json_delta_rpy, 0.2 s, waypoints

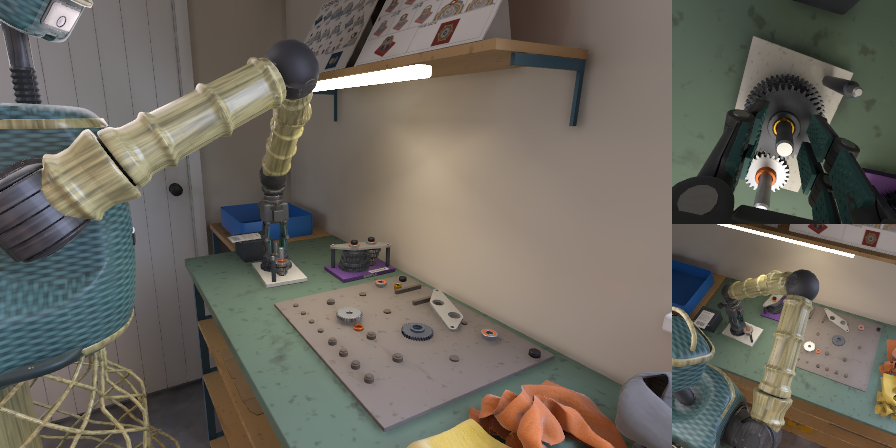R 601 229 90, 0 1 -100, 100 1 0, 41. Base. Camera 236 -998 499, 42 87 -26, 90 -43 0

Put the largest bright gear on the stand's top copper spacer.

{"arm": {"position": {"x": 0.3, "y": -1.9, "z": 35.1}}}
